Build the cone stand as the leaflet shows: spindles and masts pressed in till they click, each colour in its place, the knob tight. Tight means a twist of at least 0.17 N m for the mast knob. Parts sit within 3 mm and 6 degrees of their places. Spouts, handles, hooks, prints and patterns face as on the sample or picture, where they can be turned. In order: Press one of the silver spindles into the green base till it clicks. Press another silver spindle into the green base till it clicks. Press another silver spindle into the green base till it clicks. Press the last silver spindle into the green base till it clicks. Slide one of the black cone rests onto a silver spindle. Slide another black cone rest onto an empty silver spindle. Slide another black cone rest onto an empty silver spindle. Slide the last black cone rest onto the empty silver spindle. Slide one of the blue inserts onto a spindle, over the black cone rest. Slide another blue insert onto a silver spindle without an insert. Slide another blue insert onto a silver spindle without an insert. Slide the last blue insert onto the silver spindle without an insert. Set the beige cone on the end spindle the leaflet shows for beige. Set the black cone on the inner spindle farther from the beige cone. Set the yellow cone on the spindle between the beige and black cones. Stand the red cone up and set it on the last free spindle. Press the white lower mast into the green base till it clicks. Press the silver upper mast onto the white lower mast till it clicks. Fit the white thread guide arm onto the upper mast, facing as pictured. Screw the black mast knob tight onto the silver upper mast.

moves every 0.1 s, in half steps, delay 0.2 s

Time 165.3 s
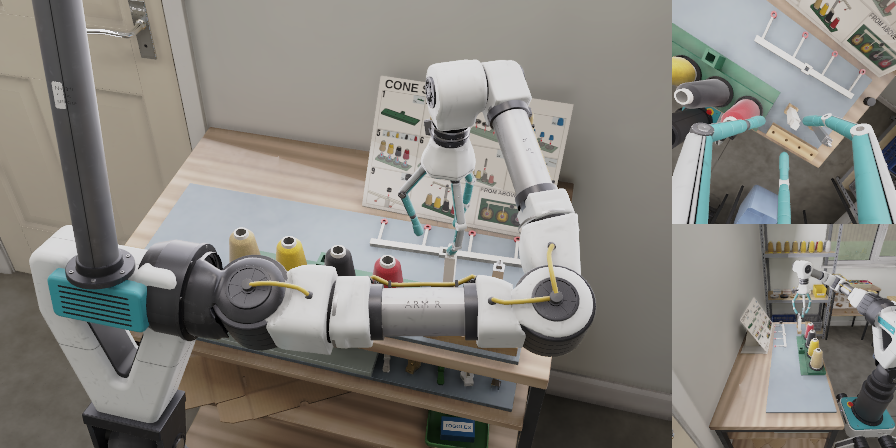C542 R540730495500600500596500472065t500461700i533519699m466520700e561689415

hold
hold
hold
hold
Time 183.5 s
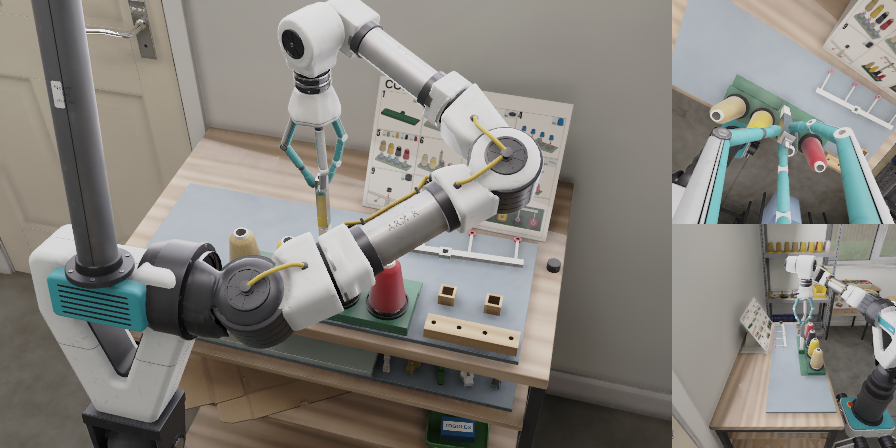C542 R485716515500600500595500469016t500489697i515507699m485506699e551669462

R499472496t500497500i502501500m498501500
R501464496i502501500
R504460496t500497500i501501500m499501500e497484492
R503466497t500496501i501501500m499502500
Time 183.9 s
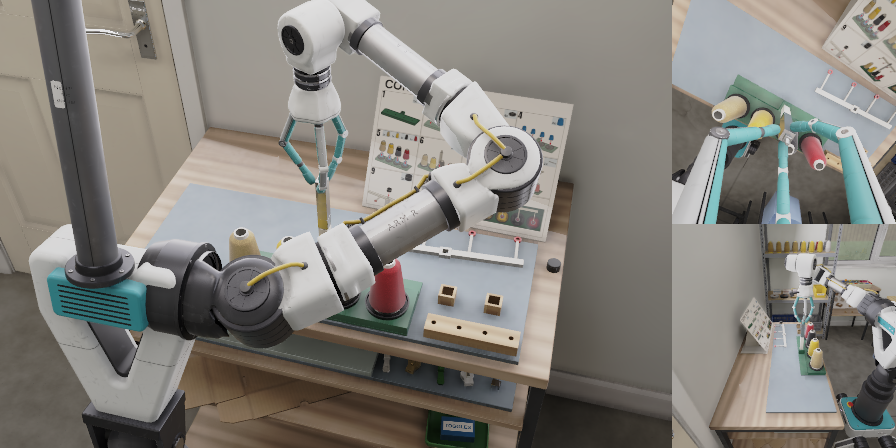C542 R485713515500600500595500469021t500486697i517508699m484507699e551668462

R500476497t500495501i500501500m499502500
Rt500496502i501501501
Rm499501500
Rt500499501
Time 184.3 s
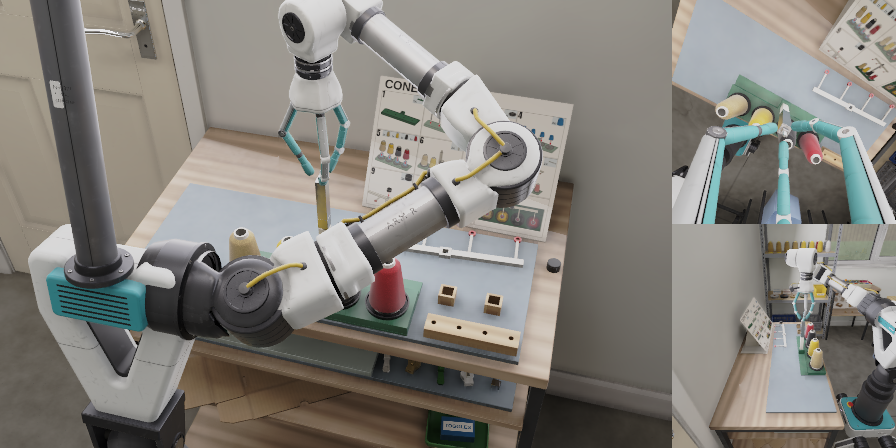C542 R486709515500600500595500469027t500481699i518509699m483509699e550666461

Ri500501500
Rt500503500i496499500m502499501
R497498497501500499500t500505500i495498500m504498501
Rt500505500i495497500m504498500
Rt500505500i495497500m505497500
R497500500t500503499i495497498m505497498
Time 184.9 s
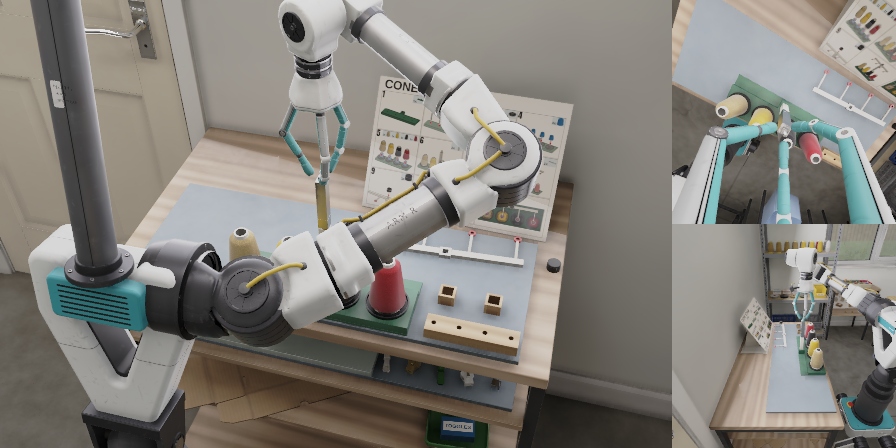C542 R486709515500600500595500469021t500483700i515509700m484509700e550666461

R497508500t500508497i490494496m511494496
R497514500t500501500i498499500m502499500
R497520497t500504499i495497499m505497499
R497524497t500504499i494497498m506498498
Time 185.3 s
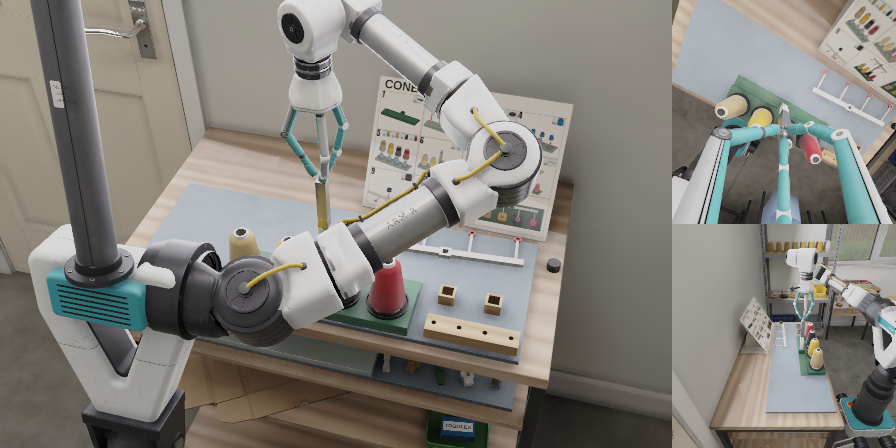C542 R486710515500600500595500469004t500490698i507504697m493504697e550666461

R497528500t500504499i495498499m505498499
R499532501
Ri494498499
hold
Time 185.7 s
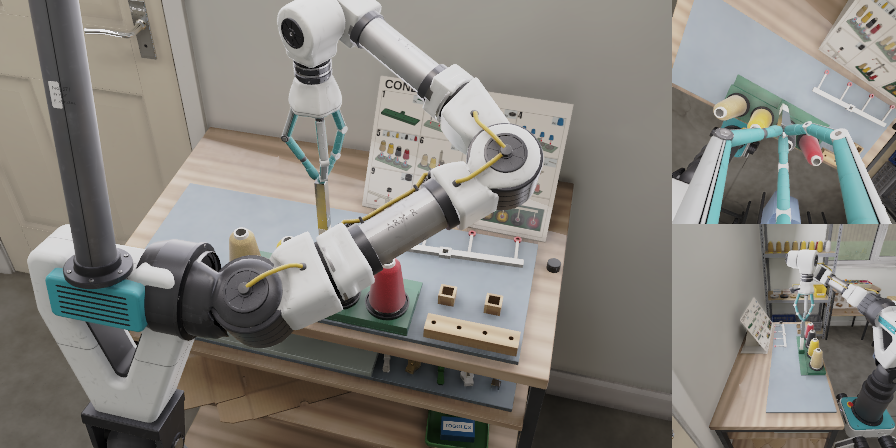C542 R486711515500600501595500469005t500491698i508503697m493503697e551667461

R500514500
R499500499t500504499i491497499m507498499
R499496499t500505498i490497498m508497498
Rt500506498i489496497m510496497
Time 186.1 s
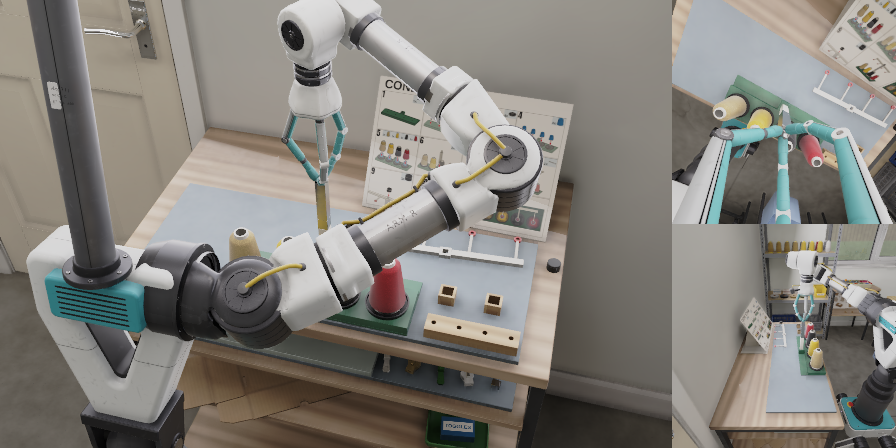C542 R486712515500600501595500469006t500491698i510503697m491503697e551667461

Rt500507497i488495496m512495496
Rt500505498i490496497m509496497
Rt500502499i494498499m505499499
hold
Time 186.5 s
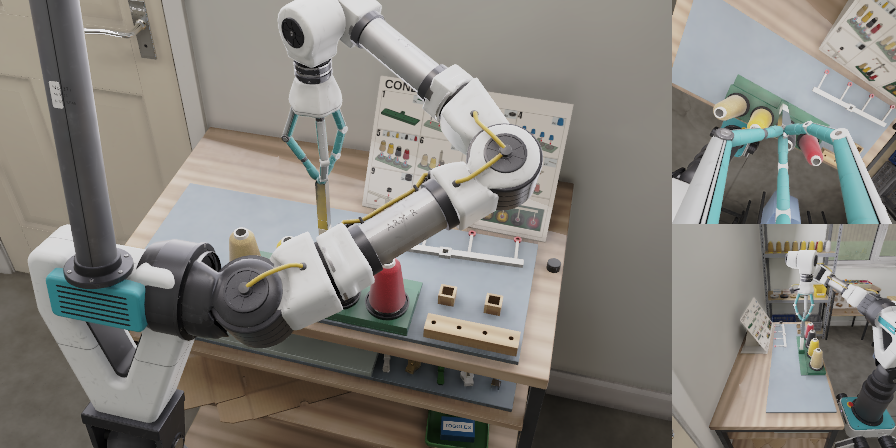C542 R486711515500600500595500469005t500491698i509503697m492503697e550667461

Rt500501500i497499500m503499500
R497504500t500501500i499500500m501500500
Rt500500499i500500499m500500499
R497500500t500499499i501501499m499501499
R497490500t500498500i502501500m498501500
R497474497t500497500i502502500m498502500
R501452499t500490501i509506501m491506501e496476490
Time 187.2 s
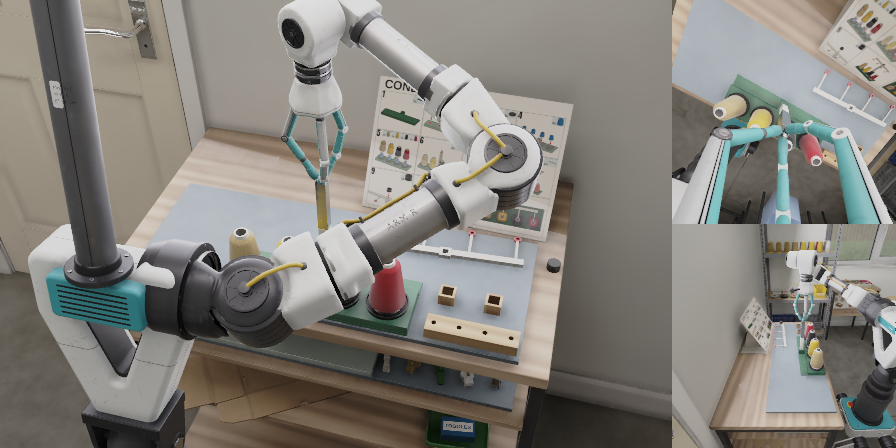C542 R486711515500600500595500469009t500489697i510503697m490504697e550667461

R510426499t500484502i513509502m486509502e490452479
R528436503500514500500t500485502i512509502m487509502e497452460
R552476507500540500500e507474451
R571528511500560500500i503503501e524512445
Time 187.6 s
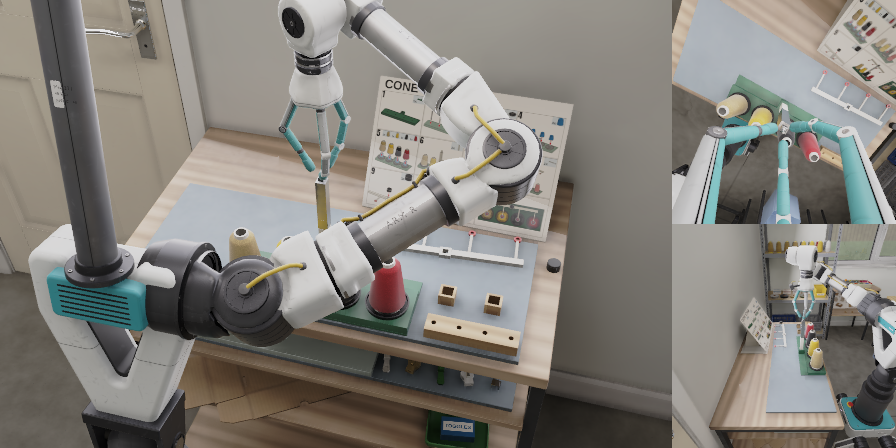C542 R487704515500600500595500469035t500476699i521511699m479511698e549661459

R583568513500572500500t500499500e531538446
R589590513501572499500
R589600513501570499500
R589602513501568499500
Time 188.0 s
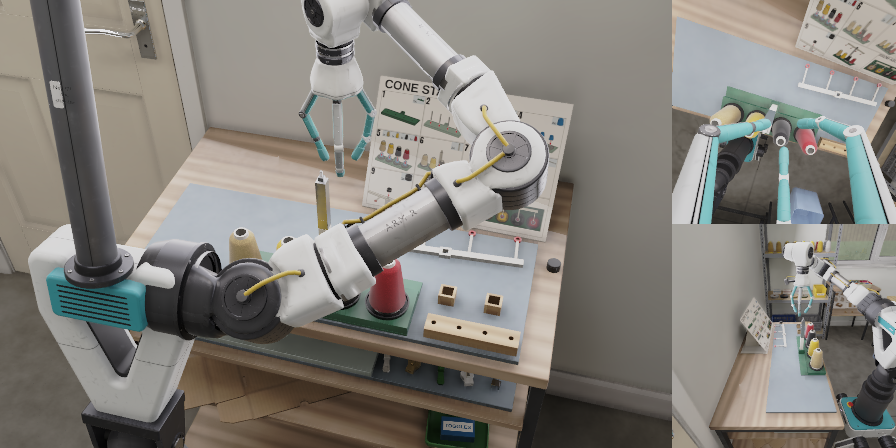C542 R498708517500600500581500442046t500470700i526515700m474514699e553664451

R586602513501568499500
R586602513500568500500
R588602511500566500500
R589602513501566499500e517546458
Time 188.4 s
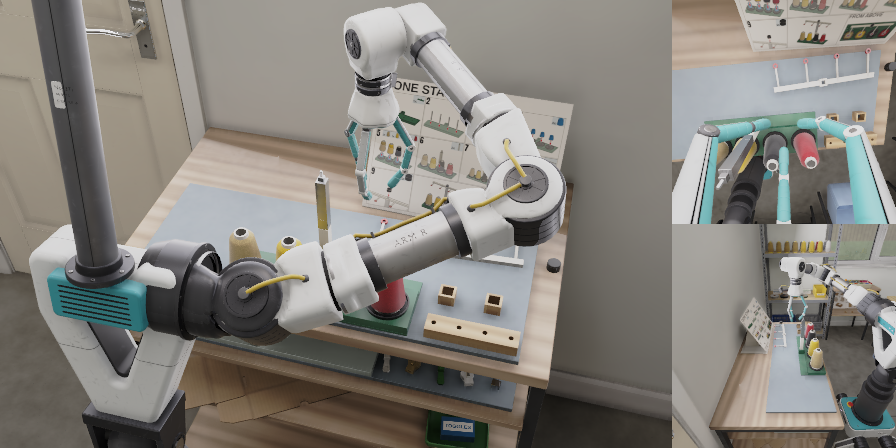C542 R513724519500600500553500415047t500470700i526515700m474515699e557673444

R589604513501566499500e513540465
R586602513501570499500e510540470
R583598513501576499500
R576594511501572499500
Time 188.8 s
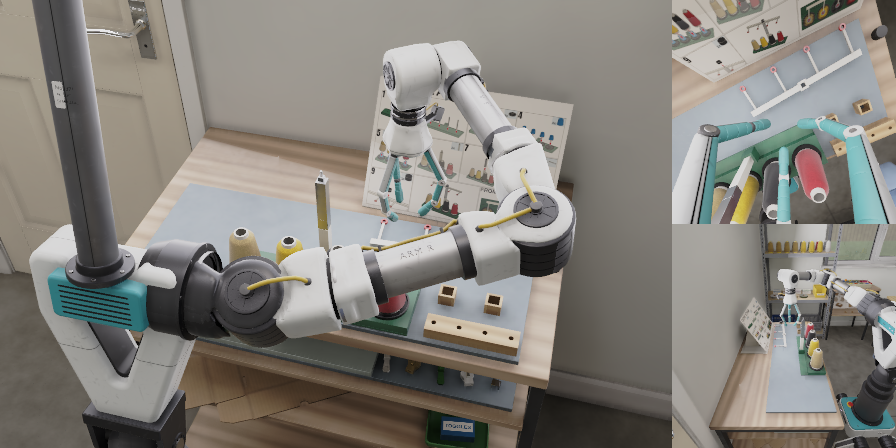C542 R527741522500600500519500402047t500470700i526515700m474515699e559680439

R569590510501558499500
R555580507501538499500
R540566506501520499500
R523544503
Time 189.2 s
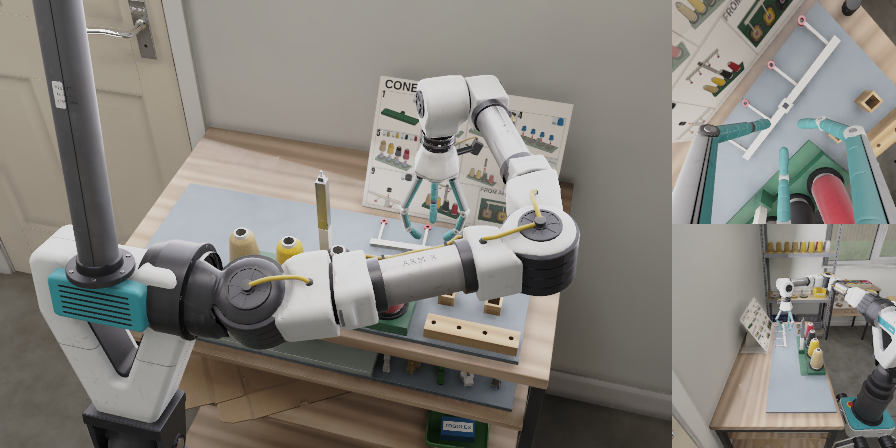C542 R540757524500600500482500402047t500470700i526515700m474515699e560685437

hold
R501508499
hold
hold
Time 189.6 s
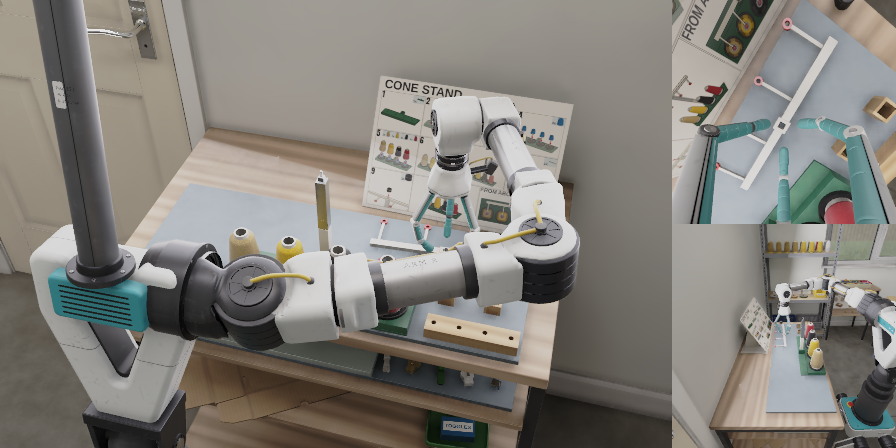C542 R544764524500600500476500403047t500470700i526515700m474515699e561687436

hold
R497508500t500503500i497498500m502499501
R499516501t500505500i495497500m504498501
R500526500t500505500m504498500
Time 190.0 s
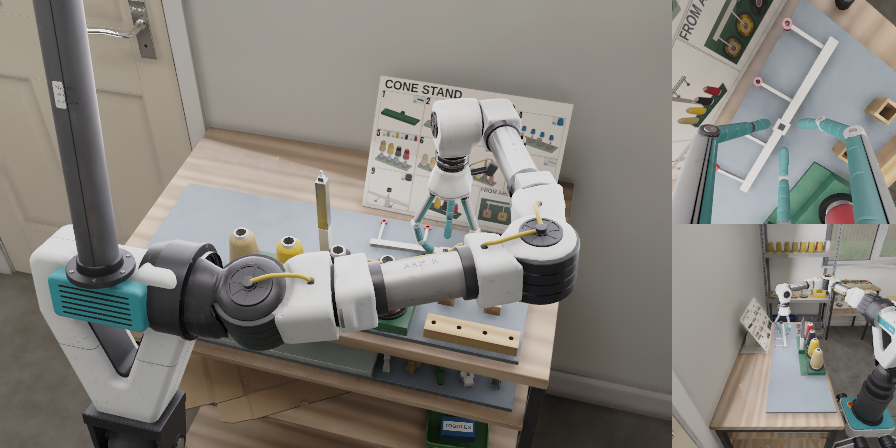C542 R544765524500600500476501403046t500471700i525515700m475514699e561687436

R499526499t500505500i495497500m505497500
R499518499t500505500i495497500m505497500
Rt500505500i495497500m505497500
Rt500505500i495497500m505497500
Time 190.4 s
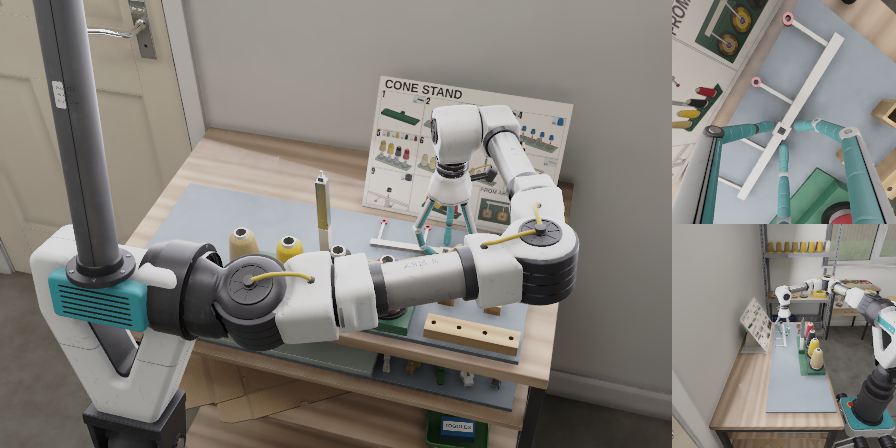C542 R544769524500600500476500403031t500478700i519511700m480511700e561688437

Rt500501500i499499500m505497500
Rm505497500
Rt500503499i497498499m503498499
Rt500509498i490494497m508495497
R497496497t500514496i483491494m514492494
R496480499t500516495i480489492m518489492
R496458499
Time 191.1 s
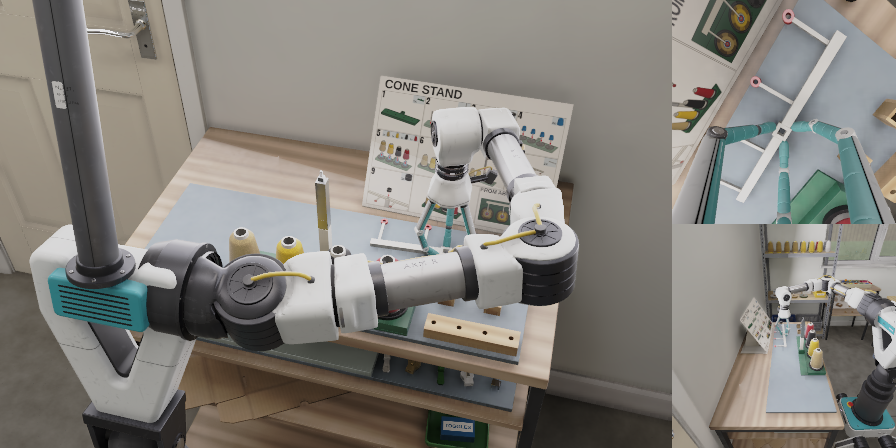C542 R544770525500600500476500403025t500481700i516509700m484509700e561688437

R497422500
R497392500i482488493m518489493e497472503
R499366499e496464504
R497354497e496460504
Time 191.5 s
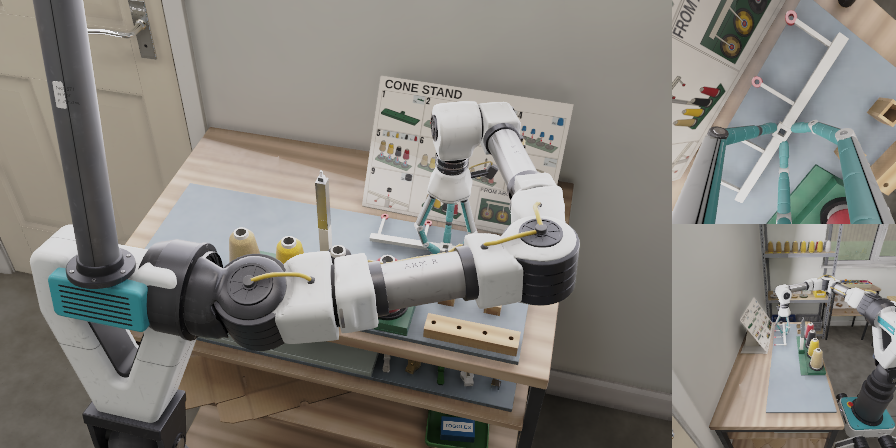C542 R544763525500600501476501403023t500482699i515509700m485509700e561686436

R496346499
R496346499
R493344499
R487350496499496499500
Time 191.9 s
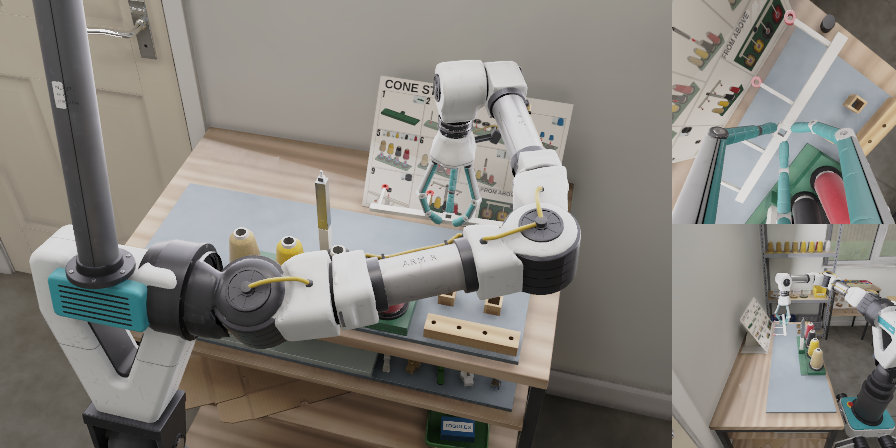C542 R544740524500600501476501403023t500482699i515509700m485509700e560679437

R473368493499476499500
R459392493499452499500e487460524
R449416491500428500500e489466517
R445434490500412500500e490472516
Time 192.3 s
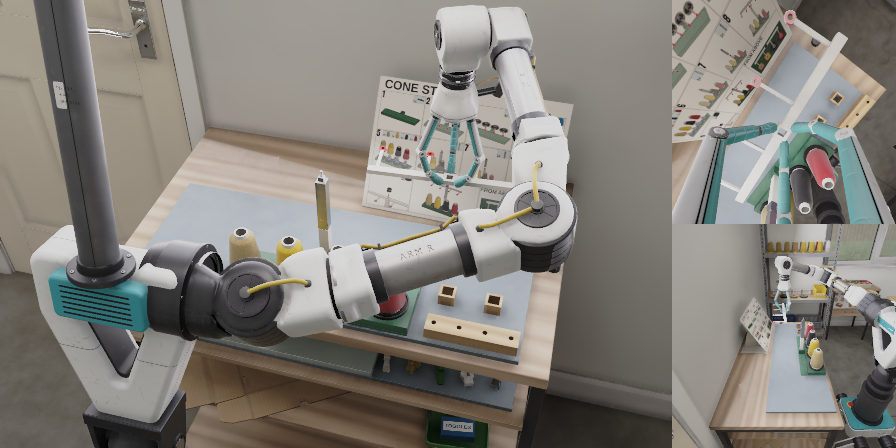C542 R542718524500600501482501402023t500482699i515509700m485509700e558672441

R441446489500404500500e492480517
R436452490499402499500e492482517
R435454489497402500500e489474517
R432456489499400501500e489472511
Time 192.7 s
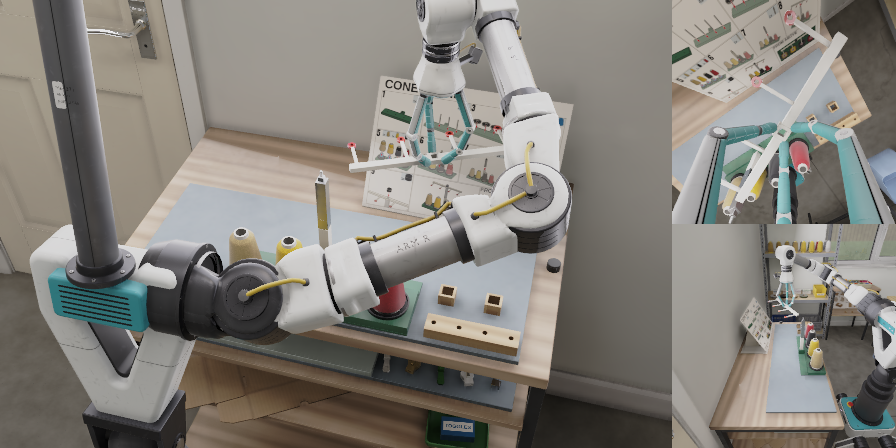C542 R534707523500600501529501404023t500482699i515509700m485509700e556668444

R434458490499400501500e487466507
R432458489500400500500e486464506
R432458489500402500500e486466508
R432458489500402500500
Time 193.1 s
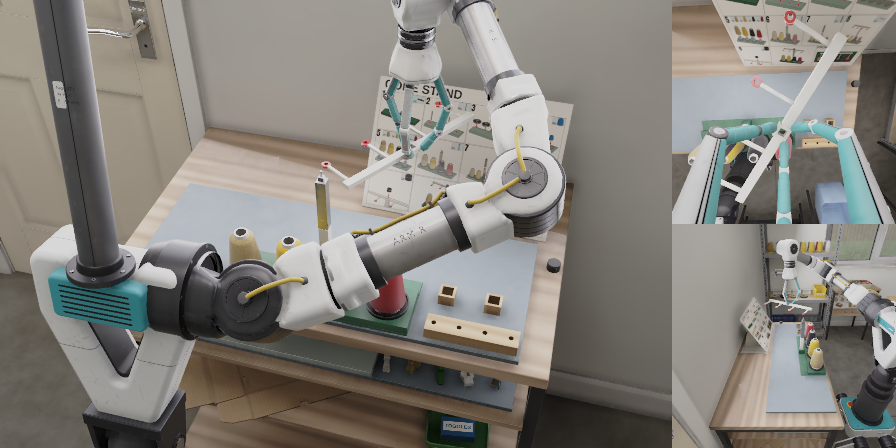C542 R524700521500600500575500434023t500482699i515509700m485509700e554662446

R432458489500402500500
R432458489500400500500e483470514
R432460489499400501500e483468511
R432458489499400501500
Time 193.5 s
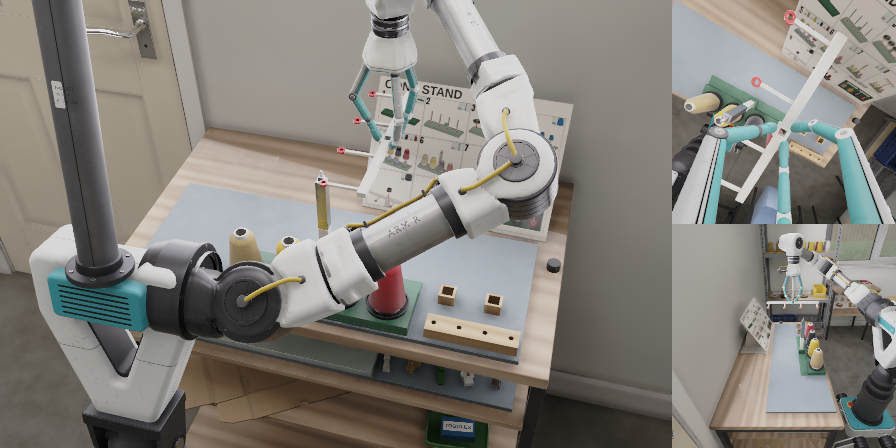C542 R513694520500600500598500482023t500482699i515509700m485509700e551657449

R434460487499402501500
R435462489500402500500e483478520
R438466489500402500500e480472514
R441470489500400500500e482474513
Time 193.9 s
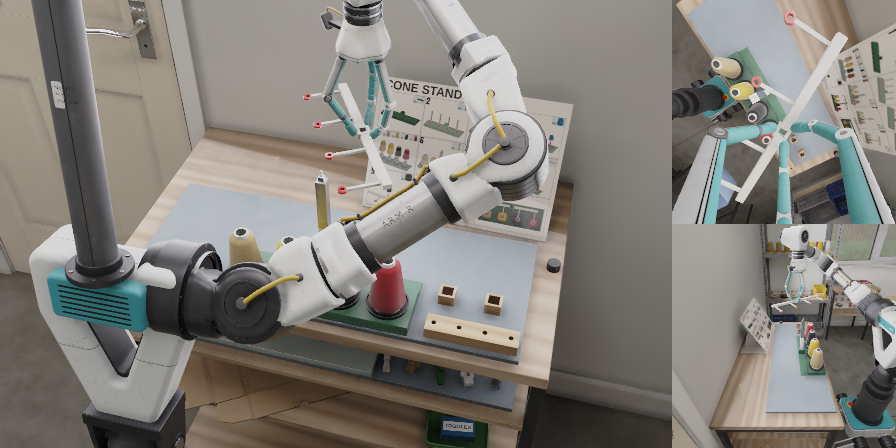C542 R503688518500600500593500536023t500482699i515509700m485509700e548652452

R443476489500400500500e484484518
R446486491500404500500
R446510491500420500500
R446540491500440500500
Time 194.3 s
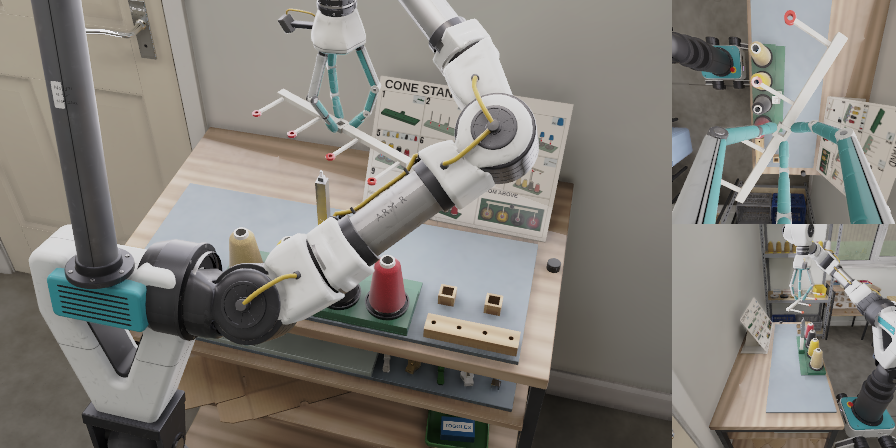C542 R494684517500600500560500580023t500482699i515509700m485509700e545648455

R459576493500462500500
R476600496e521542501
R492598497
R497578497
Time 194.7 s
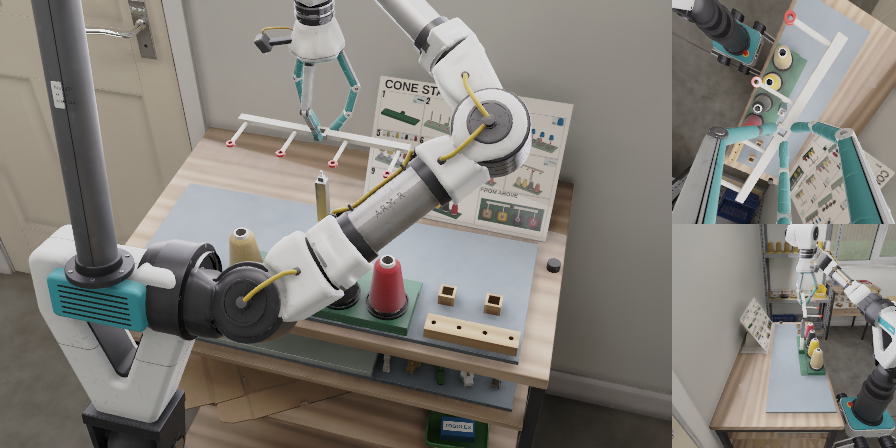C542 R486691516500600500531500595023t500482699i515509700m485509700e546652458

R497546497
hold
hold
hold
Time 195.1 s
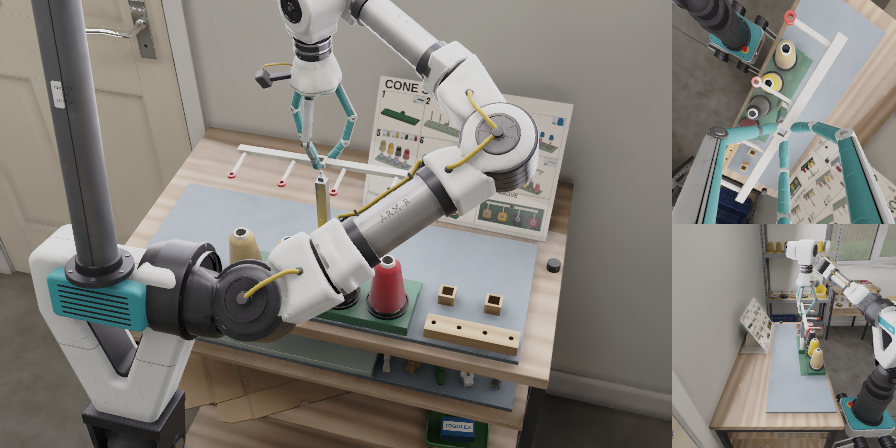C542 R486703516500600500529500596023t500482699i515509700m485509700e548656457

hold
R499506499499498501500
R500514497499496501500
R500522497499496501500m519490493
R500526497
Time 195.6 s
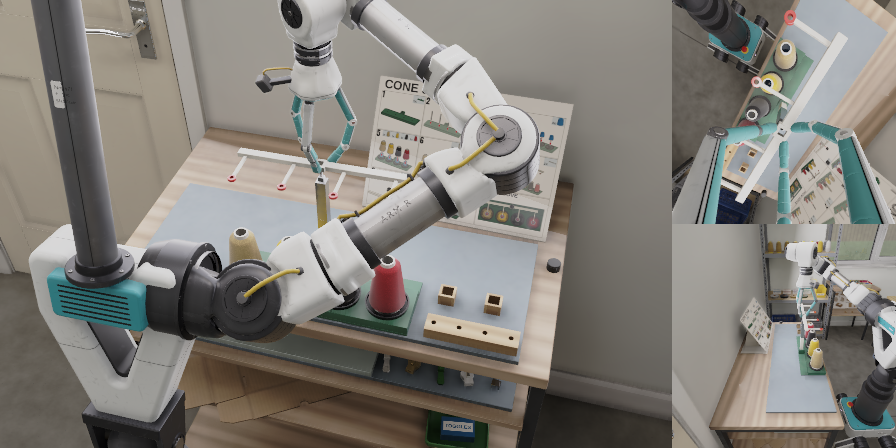C542 R486704516500600500529500596023t500482699i515509700m485509700e548657457

R497524497
R496520499
R496518499
R497516500
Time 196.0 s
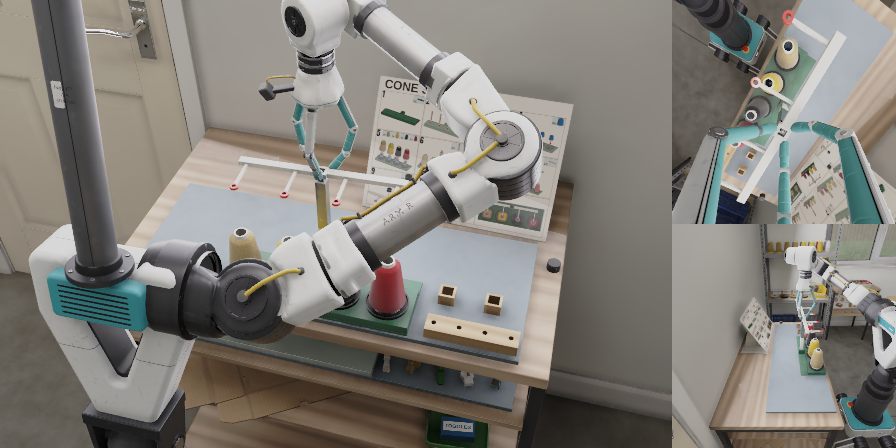C542 R486709515499600500528501596023t500482699i515509700m485509700e549659457

hold
hold
hold
R497502497t500507498i491494497m509494497
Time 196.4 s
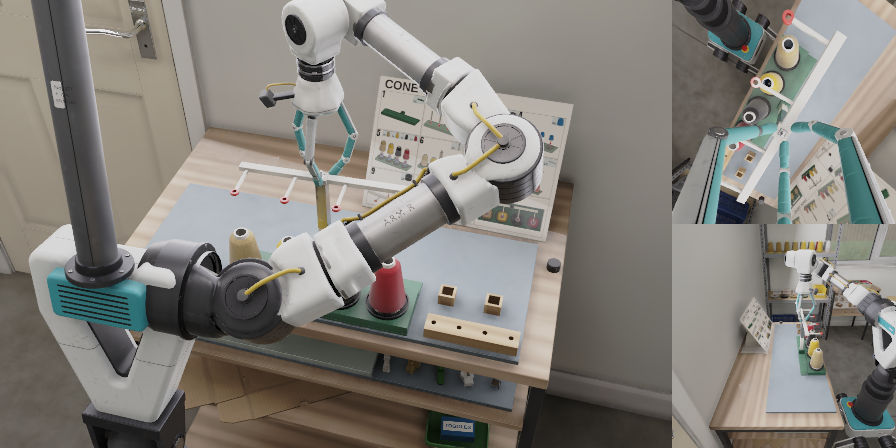C542 R486711515499600500528501596023t500482699i515509700m485509700e550660457

Rt500499500i500500501m500500501
R497500497i501500500m499500500
R499496499t500499500i501501500m499501500
R499482499t500498500i502501500m498501500e499494496
R499460499t500497500i502501500m498501500e494486497
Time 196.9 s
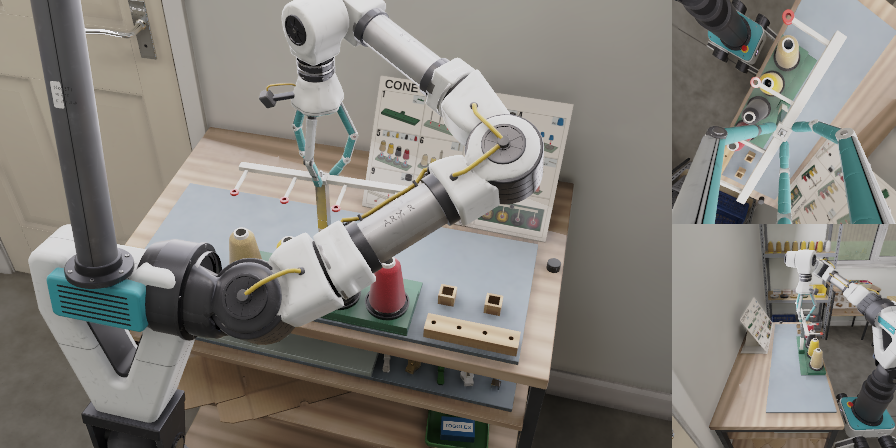C542 R486711515499600500528501596027t500480699i517510700m484510700e550660457

R496428499t500492500i508504500m492504500e487468496
R496398499
R499376499
R508372497
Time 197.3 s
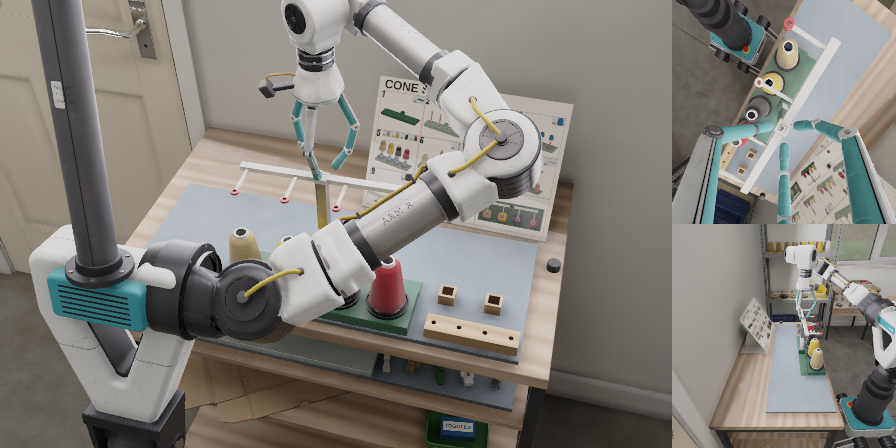C542 R486702515499600500528501596042t500473699i524514700m477514700e548656457

R542408497500506500500e493470476
R581456499500514500500e513492451
R610510497499522499500e531522438
R622546497499524499500e541548439
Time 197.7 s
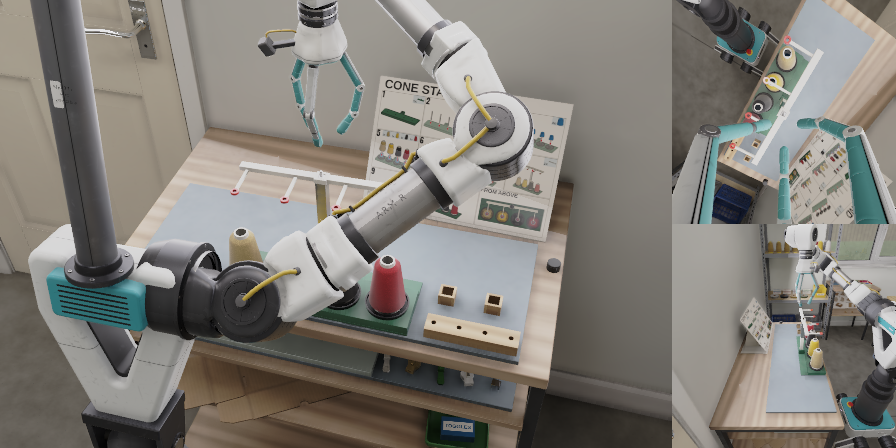C542 R492687516499600500530501595045t500471699i525515700m475515700e546650455

R622568500499524499500e544562442
R619576500501522499500
R617576499501522499500
R616578497501522499500
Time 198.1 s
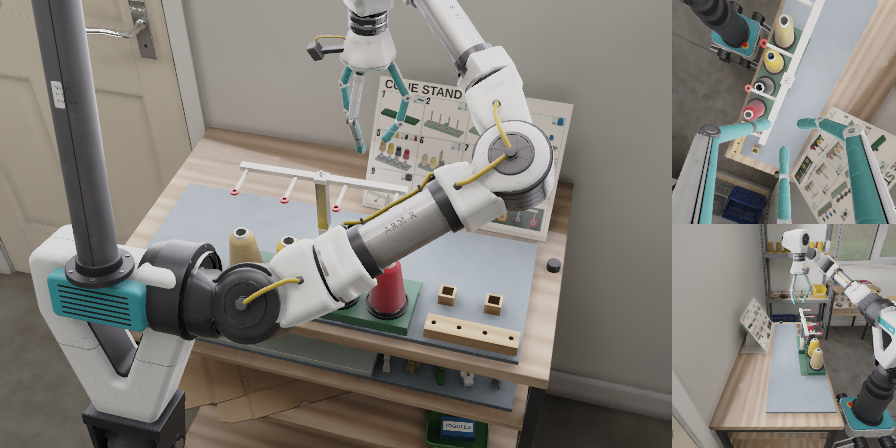C542 R511695516499600499542501591045t500471699i525515700m475515700e552658445

R617578499500522497500
R617578499500522497500
R617578499500522497500e518550456
R617578499500522497500e516546459
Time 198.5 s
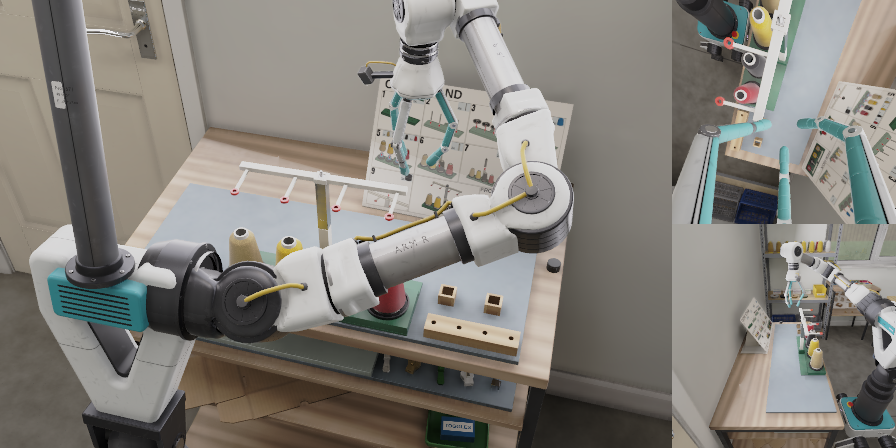C542 R531708516499600499553501585045t500471699i525515700m475515700e557668437

R617576499501522499500e513542462
R616576497501520499500e510538470
R616578497501520499500
R617578499500522497500
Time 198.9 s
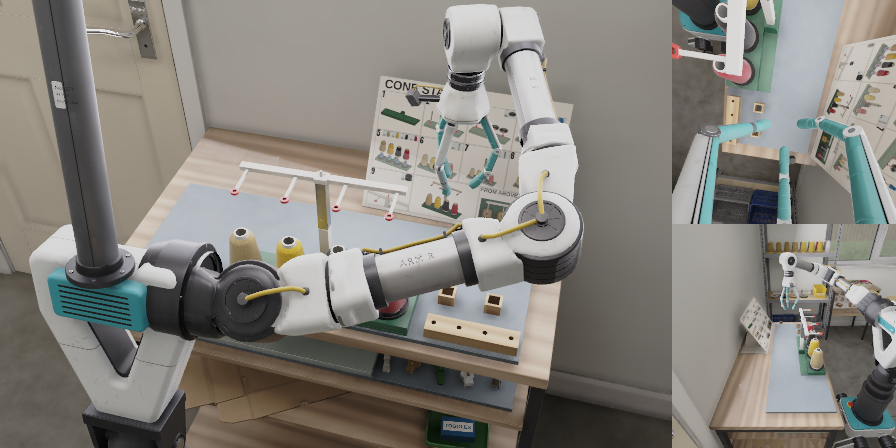C542 R550721516499600500563501578045t500471699i525515700m475515700e559675431

R617578499500522497500
R616578500500522497500
R617578499501522499500
R615578499501524499500
